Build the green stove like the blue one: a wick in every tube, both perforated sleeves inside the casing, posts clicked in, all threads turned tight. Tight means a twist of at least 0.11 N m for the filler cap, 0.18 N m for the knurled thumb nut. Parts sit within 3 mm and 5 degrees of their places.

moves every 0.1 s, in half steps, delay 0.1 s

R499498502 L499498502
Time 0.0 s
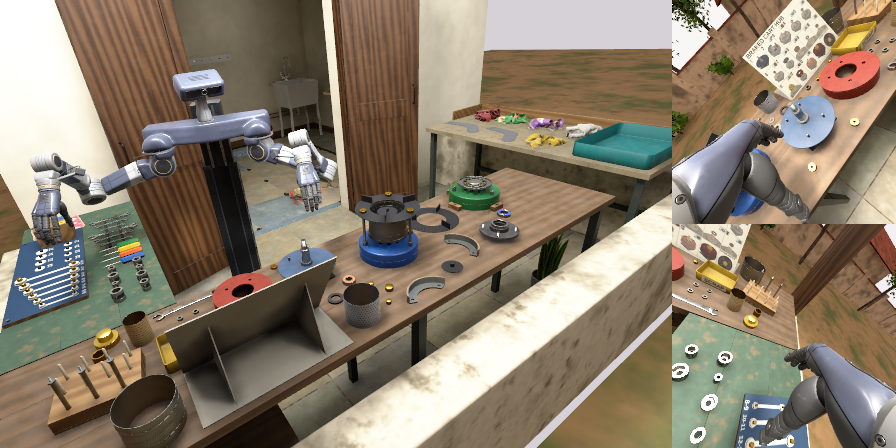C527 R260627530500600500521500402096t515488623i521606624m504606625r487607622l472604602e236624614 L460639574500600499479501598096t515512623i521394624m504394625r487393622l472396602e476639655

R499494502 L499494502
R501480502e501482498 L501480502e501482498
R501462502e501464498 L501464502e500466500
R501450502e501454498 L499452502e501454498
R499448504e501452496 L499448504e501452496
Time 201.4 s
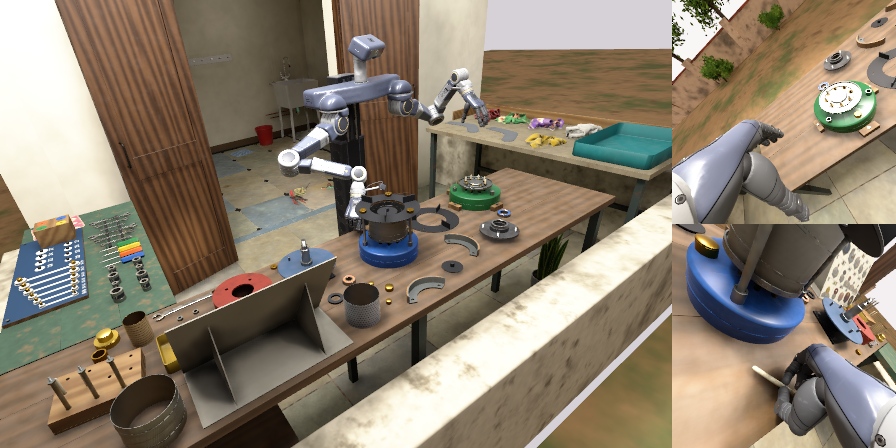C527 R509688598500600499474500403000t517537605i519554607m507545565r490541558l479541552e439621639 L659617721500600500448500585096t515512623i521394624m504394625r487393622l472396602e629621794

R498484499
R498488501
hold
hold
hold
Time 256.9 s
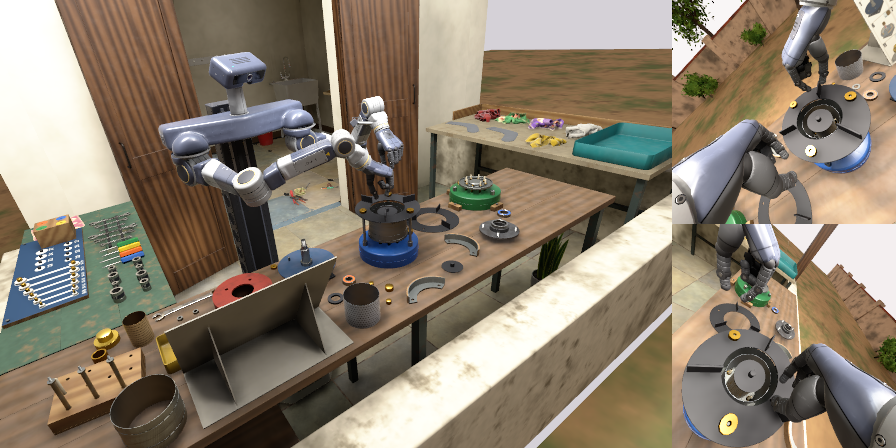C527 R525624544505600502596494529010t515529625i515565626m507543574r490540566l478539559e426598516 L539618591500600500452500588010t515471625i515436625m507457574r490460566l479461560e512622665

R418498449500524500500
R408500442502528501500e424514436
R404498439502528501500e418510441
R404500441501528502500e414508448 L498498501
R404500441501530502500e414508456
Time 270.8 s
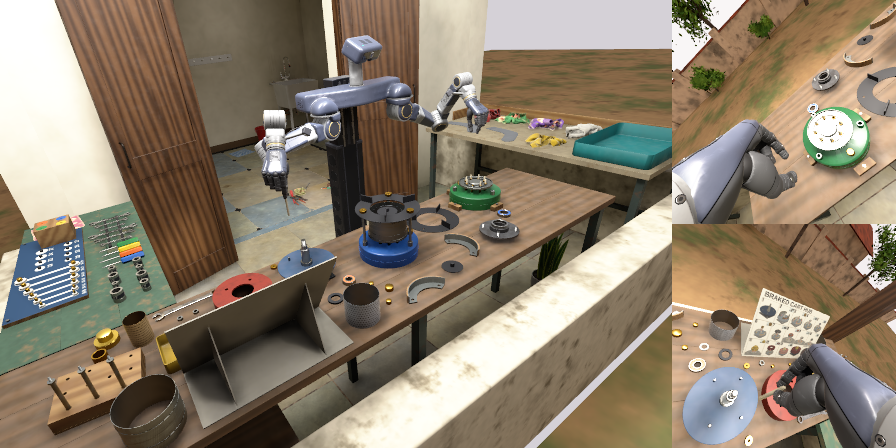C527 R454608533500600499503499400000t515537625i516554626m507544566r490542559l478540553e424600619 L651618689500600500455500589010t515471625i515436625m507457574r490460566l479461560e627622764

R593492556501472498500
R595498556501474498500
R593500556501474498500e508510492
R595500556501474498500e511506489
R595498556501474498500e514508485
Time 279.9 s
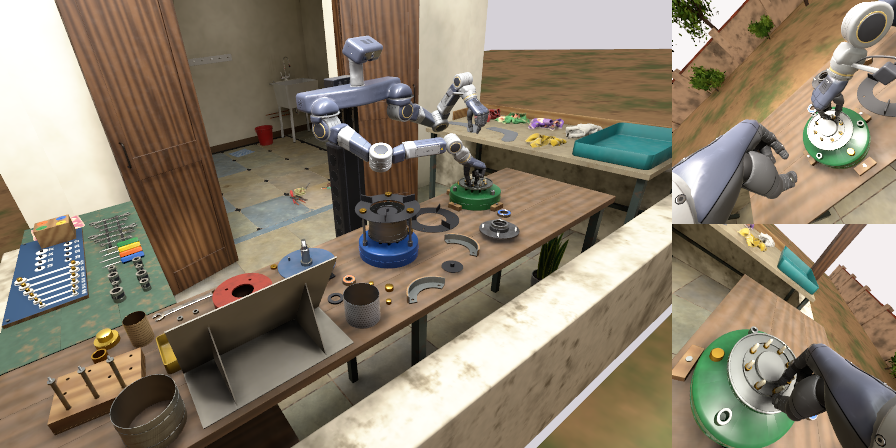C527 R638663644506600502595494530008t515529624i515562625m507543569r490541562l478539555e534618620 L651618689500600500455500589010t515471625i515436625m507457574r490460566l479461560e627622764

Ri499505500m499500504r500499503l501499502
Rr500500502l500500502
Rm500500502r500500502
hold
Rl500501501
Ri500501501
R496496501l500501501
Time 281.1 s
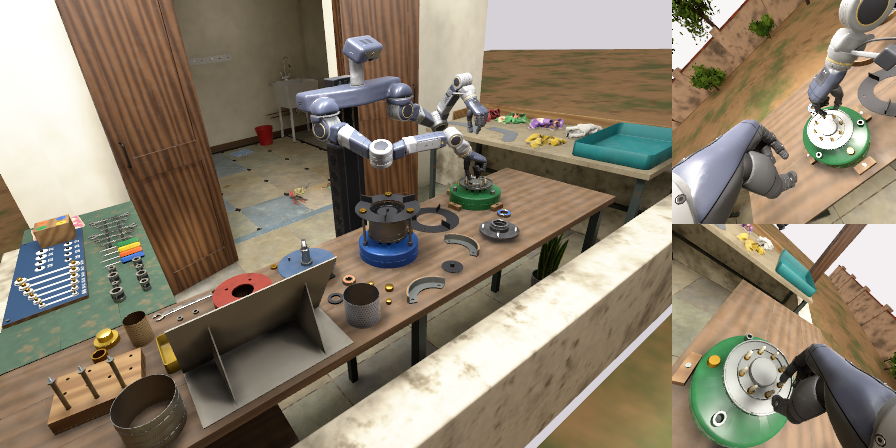C527 R638652644506600502595494530010t515529624i515565626m507543574r490540566l478539559e535612619 L651619690500600500454500589010t515471625i515436625m507457574r490460566l479461560e626623765

R498404499e513446497
R498402501
R498408501
R498424501
R496444501
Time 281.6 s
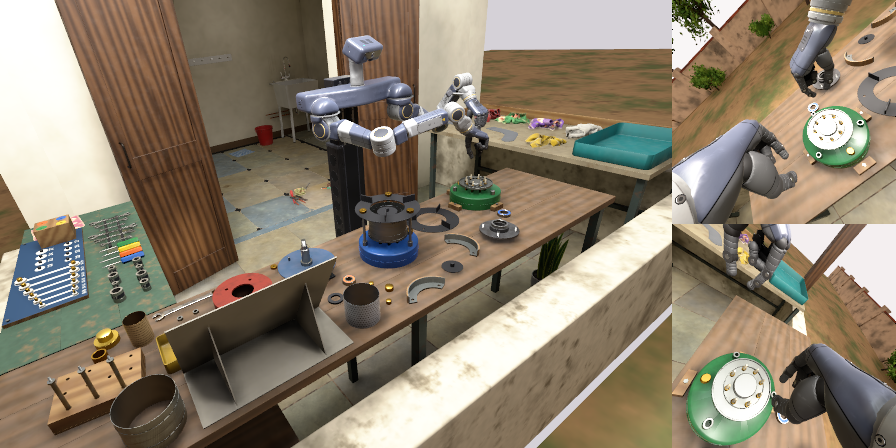C527 R638628644506600502595494530010t515529624i515565626m507543574r490540566l478539559e537599619 L651619690500600500454500589010t515471625i515436625m507457574r490460566l479461560e627623765

R496470501
R498488499
hold
hold
R496500501
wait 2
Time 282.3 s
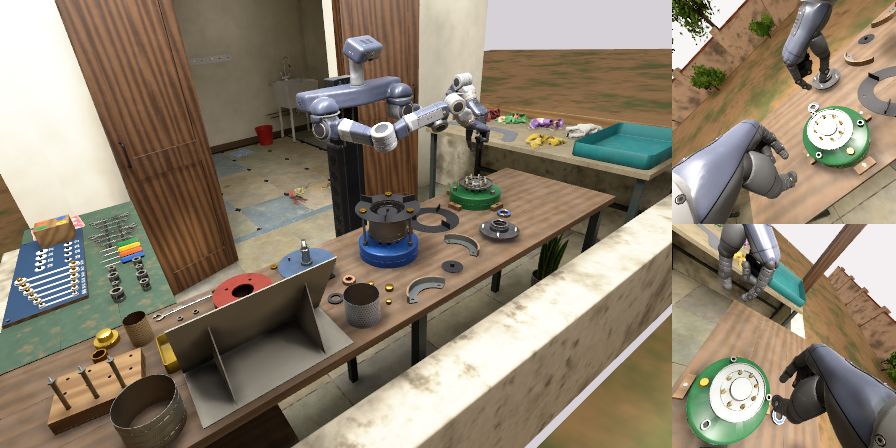C527 R638624644506600502595494530010t515529624i515565626m507543574r490540566l478539559e538597619 L651619690500600500454500589010t515471625i515436625m507457574r490460566l479461560e627623765

hold
hold
L496498499
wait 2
L496498501
hold
B501498499
B503493495
B506486489
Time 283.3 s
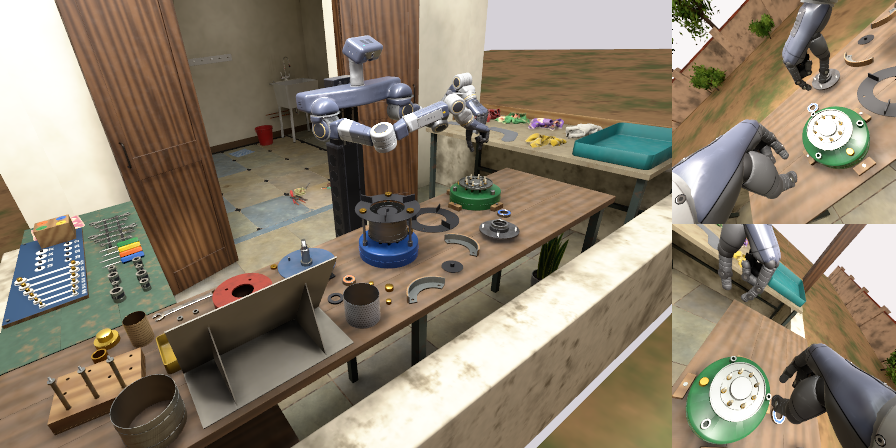C527 R638624642506600502595494530010t515529624i515565626m507543574r490540566l478539559e537597618 L651619688499600500454500589010t515471625i515436625m507457574r490460566l479461560e626623763

B509479483
B513471477
B516465472
B518459467
B520453463
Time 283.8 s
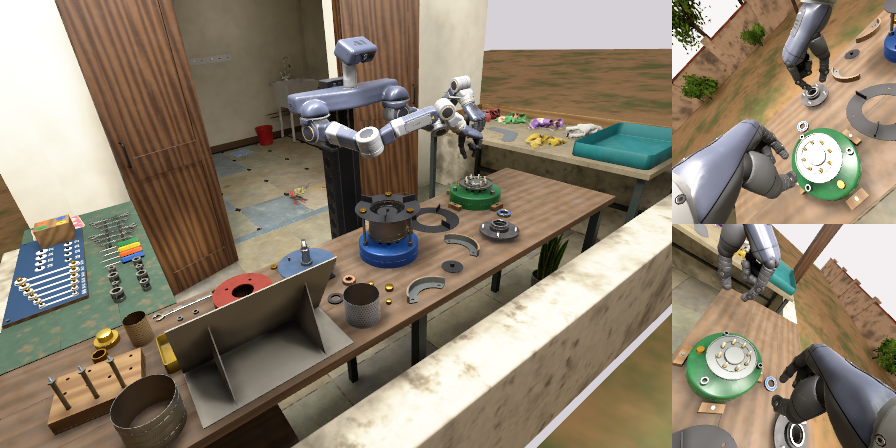C527 R620624616506600501598494521010t515529624i515565626m507543574r490540566l478539559e517597601 L637619661500600500463500593010t515471625i515436625m507457574r490460566l479461560e620623738

B522448459
B523444456
B524440453
B525437451
B526436449
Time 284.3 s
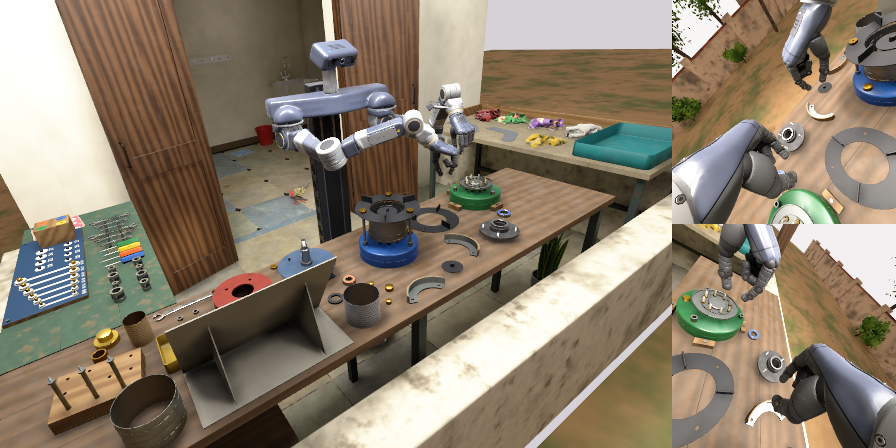C527 R581624573506600500600494504010t515529624i515565626m507543574r490540566l478539559e477597576 L606619614499600500479500598010t515471625i515436625m507457574r490460566l479461560e602623693

B527435448
B527434448
B527434449
B526436450
B525439452
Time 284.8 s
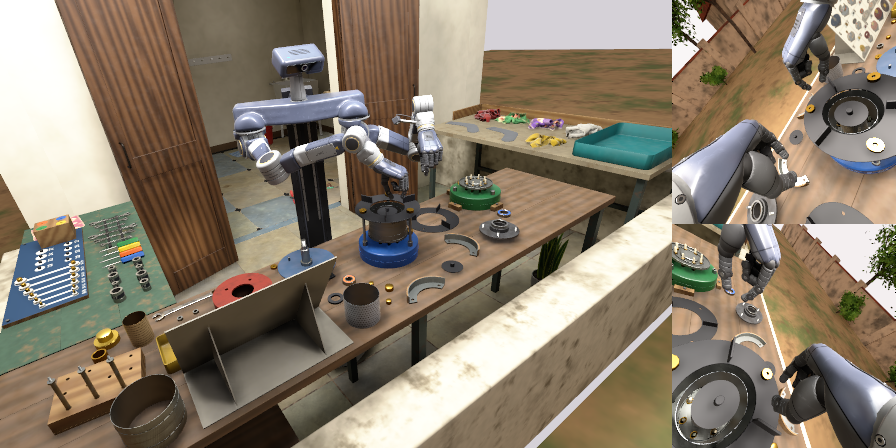C527 R528624533506600499599494485010t515529624i515565626m507543574r490540566l478539559e428597556 L561619568500600500499500600010t515471625i515436625m507457574r490460566l479461560e572623647

B524442454
B523446457
B521450460
B519456465
B516462470
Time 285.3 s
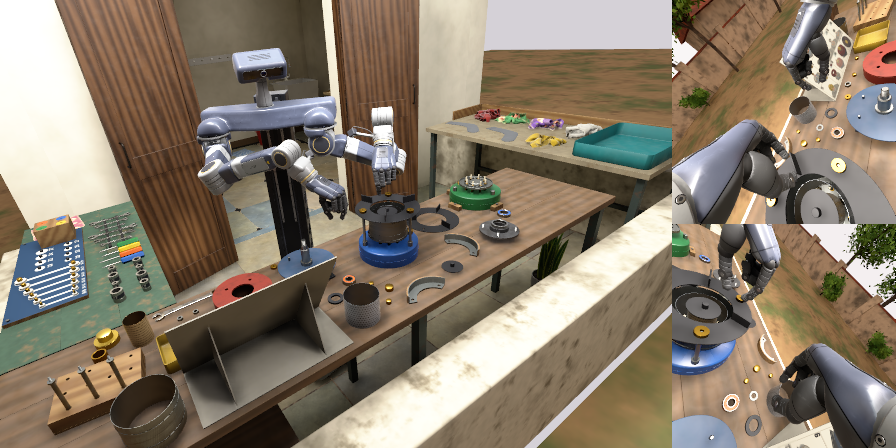C527 R481624508506600498595494469010t515529624i515565626m507543574r490540566l478539559e385597547 L518619538500600500514500599010t515471625i515436625m507457574r490460566l479461560e542623614

B514468475
B511474479
B508482485
B505489491
hold
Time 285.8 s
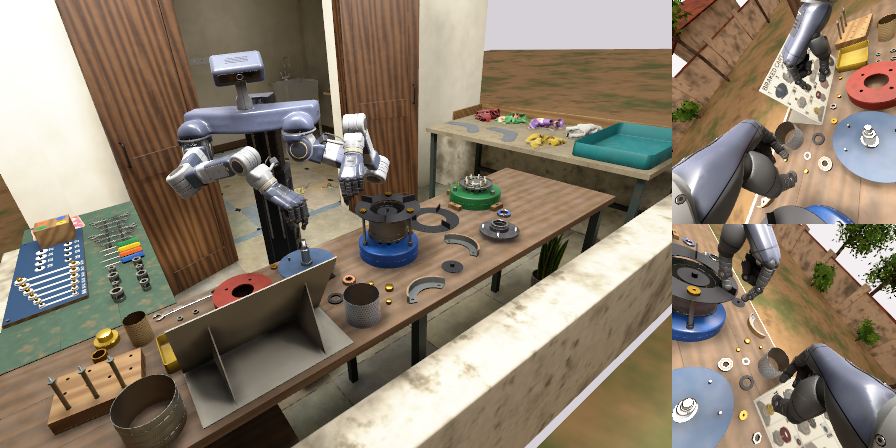C527 R458624500506600498593493463010t515529624i515565626m507543574r490540566l478539559e366597545 L498619527500600500521500598010t515471625i515436625m507457574r490460566l479461560e527623601

hold
R498500501t500499501 B500500500
R470506494500506500500t500491501i500509500
R438514485500514500500t501482500i500517500
R413522477502520501500t501476500i500524500
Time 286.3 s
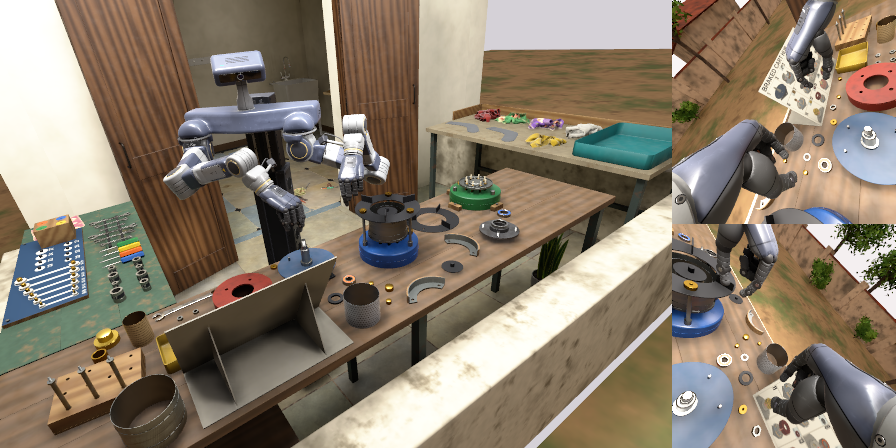C527 R453626498505600497591494458024t515520625i515574626m507543574r490540566l478539559e360599545 L498619527499600500521500598010t515471625i515436625m507457574r490460566l479461560e527623600

R403526474502522501500t500474499i500525499
R401524474502524501500t500476498i500523498e424520505
R401524474502524501500t500484498e425516509
R400520473501524502500e428514514
R396516470501524502500e434510515
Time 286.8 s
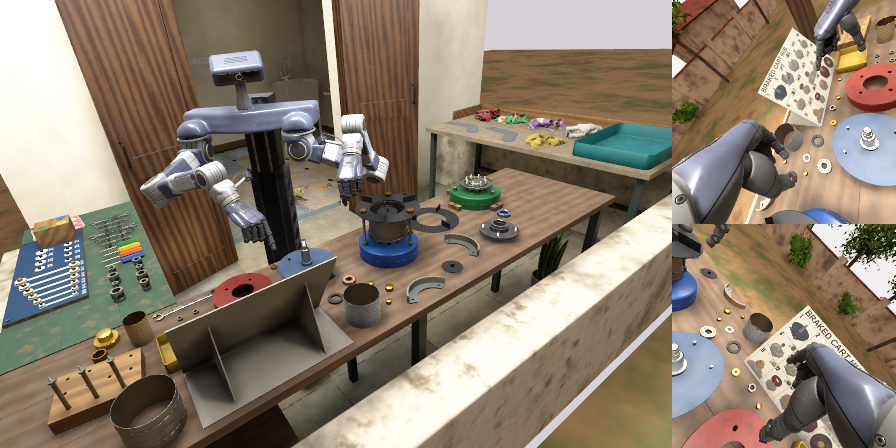C527 R426633490504600498579495439071t515488623i515604624m507543574r490540566l478539559e339605546 L498619527500600500521500598010t515471625i515436625m507457574r490460566l479461560e527623601

R396510470502524501500e437510518
R396506470502526501500e443506518
R396502472501524502500e447502519
R396498472501524502500e451500520
R396500470501524502500e455504523
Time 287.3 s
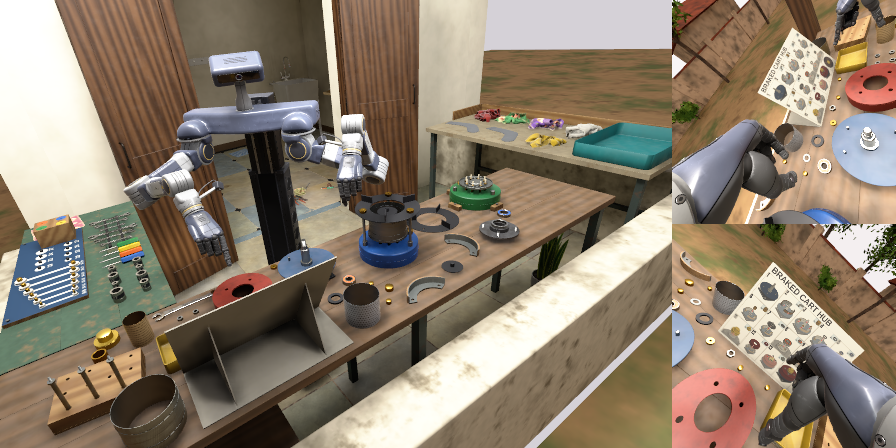C527 R398634481503600498563497422071t515488623i515604624m507543574r490540566l478539559e323606552 L498619527500600500521500598010t515471625i515436625m507457574r490460566l479461560e527623601

R396504470501524502500e459502522
R396510470500524500500e464504519
R398518471500526500500e465508522
R401530474501526502500e472510519
R405540475501526502500
